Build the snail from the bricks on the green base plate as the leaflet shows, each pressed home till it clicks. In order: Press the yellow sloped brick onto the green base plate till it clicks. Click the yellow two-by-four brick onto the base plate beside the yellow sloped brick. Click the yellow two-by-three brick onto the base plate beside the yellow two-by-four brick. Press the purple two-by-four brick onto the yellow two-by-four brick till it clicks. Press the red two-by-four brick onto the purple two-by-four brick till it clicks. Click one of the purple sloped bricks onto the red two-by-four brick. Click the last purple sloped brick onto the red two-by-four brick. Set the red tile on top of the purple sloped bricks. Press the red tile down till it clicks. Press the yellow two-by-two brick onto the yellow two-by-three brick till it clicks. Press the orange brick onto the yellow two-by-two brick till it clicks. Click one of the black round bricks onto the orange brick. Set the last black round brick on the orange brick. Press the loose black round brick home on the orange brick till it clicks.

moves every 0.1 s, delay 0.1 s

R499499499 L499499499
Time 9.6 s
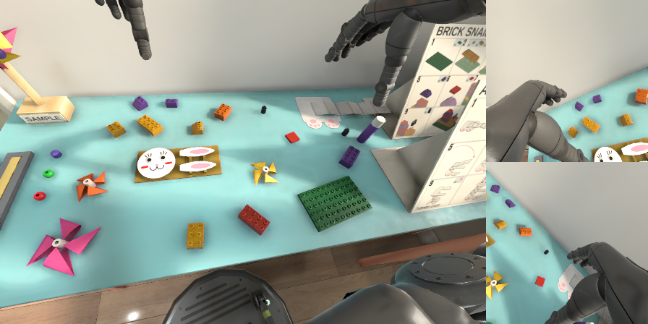C557 R552548321500600500462500593096t515488623i521606624m504606625r487607622l472604602e629522265 L467544331500600500538500407096t515512623i521394624m504394625r487393622l472396602e415519263

R500495498 L500494498e502505504
R500486497501500500500e501484493 L500485497501500500500e505506506
R501476496e501471488 L501476496e508504506
R500471496e500462487 L501470495e512500505
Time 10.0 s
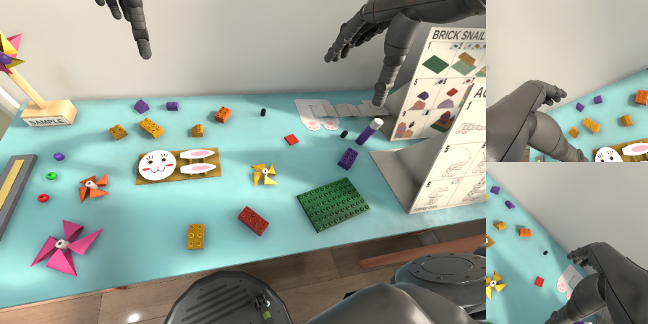C556 R551548322500600501462499593096t515488623i521606624m504606625r487607622l472604602e629523265 L467544332500600500538500407096t515512623i521394624m504394625r487393622l472396602e415524265

R500470497e498460489 L500471497e514499505
R499476500e498464492 L499477500e513497503
R499480501e499468494 L498482502e512499503
R498486502e500471496 L498487502e512502502
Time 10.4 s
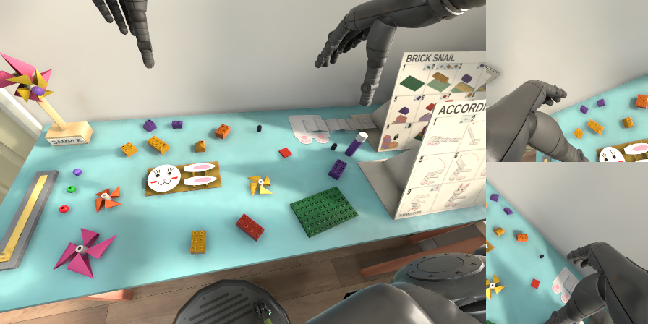C553 R548549329500600501462499592096t515488623i521606624m504606625r487607622l472604602e625520269 L464545339500600501538501408096t515512623i521394624m504394625r487393622l472396602e417535274

R498492501500500500500e500478498 L498494501e511508503
Re500491500 L499500500499500500500e508510504
R499500499
L499499499500500500500
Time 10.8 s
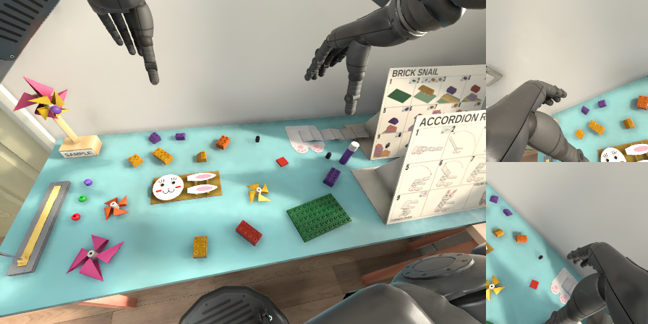C551 R546554334500600500462500592096t515488623i521606624m504606625r487607622l472604602e623518272 L461551343500600499538499408096t515512623i521394624m504394625r487393622l472396602e419545279

hold
R500497498500500500500
hold
Ri498500500m500487500r500495501
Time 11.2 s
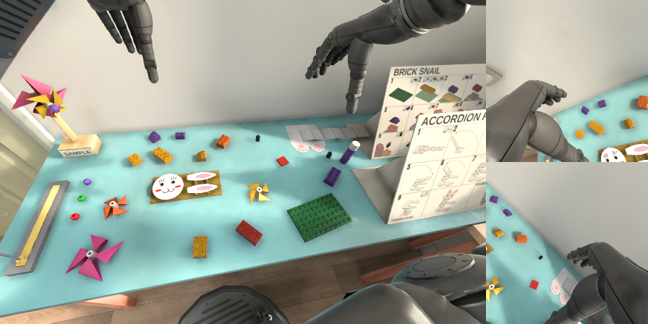C552 R546554334500600500462500592096t515488623i521606624m504606625r487607622l472604602e623518271 L461550343500600500538500408096t515512623i521394624m504394625r487393622l472396602e419545278

R499499499i496500500m500461491r500472499l501485506
Ri495500500m501443468r501440477l505454502
Rm502453453r502441452l507436478
Ri498500500m502476459r505465447l506452454
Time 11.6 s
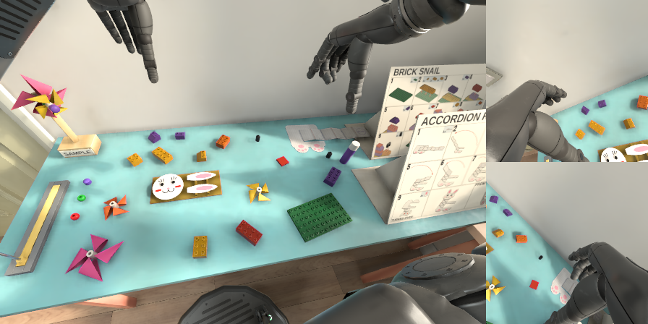C552 R546554334500600500462500592078t515488623i517605624m505557606r485560612l473573609e623518271 L461550343500600500538500408096t515512623i521394624m504394625r487393622l472396602e419545278

Rm501494478r502491467
Rl501499479
Rr500500497l500502494
Rl500501497 B500502500
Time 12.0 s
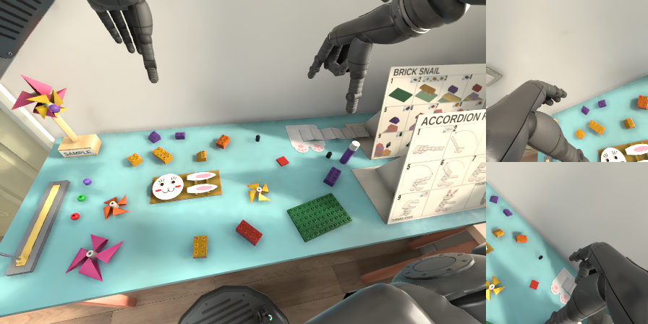C552 R546554334500600500462500592072t515488623i516605624m506544575r490540568l479538563e623518271 L461550343500600500538500408096t515512623i521394624m504394625r487393622l472396602e419545278

B499510502
Rr500500499l500500498 B497523504
B496537505
B495549507
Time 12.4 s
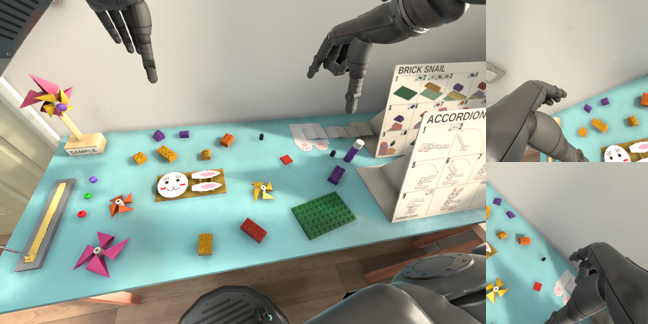C552 R545554333499600500462500592072t515488623i516605624m506544575r490540566l478539560e622517271 L461550342499600499538500408096t515512623i521394624m504394625r487393622l472396602e418545278

B494557508
Rl501500500 B493561509
B493562509
B493560509
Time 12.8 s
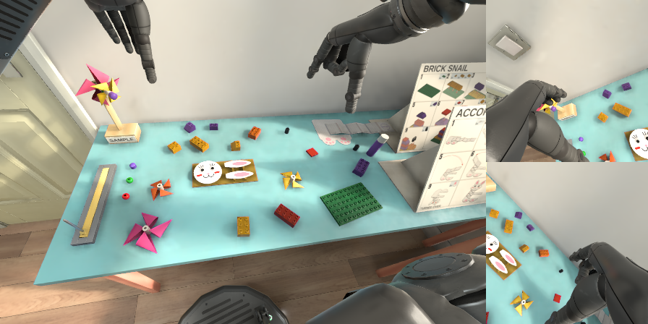C552 R546554333500600500462500592072t515488623i516605624m506544575r490540566l479539560e626517273 L461550343500600500538500408096t515512623i521394624m504394625r487393622l472396602e422545280

B494554508
B495547507
B496536505
B498523503
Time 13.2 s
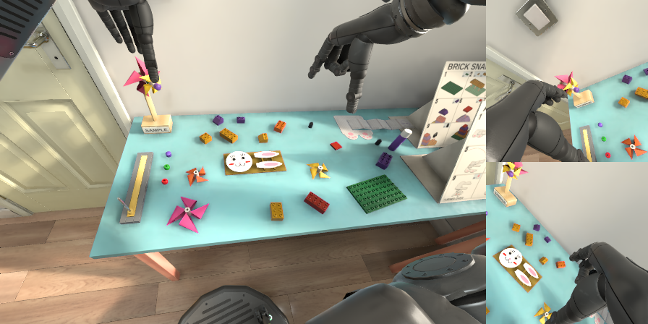C551 R547553334500600500462500592072t515488623i516605624m506544575r490540566l479539560e626518273 L462550343500600500538500408096t515512623i521394624m504394625r487393622l472396602e422545280

hold
hold
hold
hold
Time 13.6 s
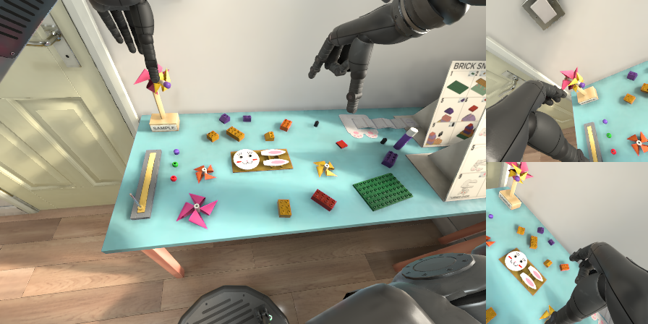C552 R547554334500600500462500592072t515488623i516605624m506544575r490540566l479539560e623518271 L462550343500600500538500408096t515512623i521394624m504394625r487393622l472396602e419545278

hold
hold
hold
hold
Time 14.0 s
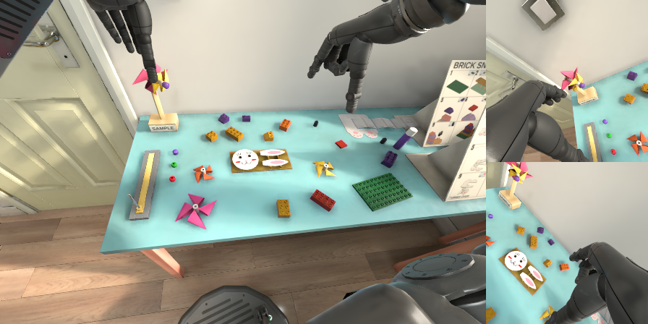C552 R546553334500600500462500592072t515488623i516605624m506544575r490540566l479539560e623518272 L461550343500600500538500408096t515512623i521394624m504394625r487393622l472396602e419545279

hold
hold
hold
R498505504500501500500t500503501i500498501
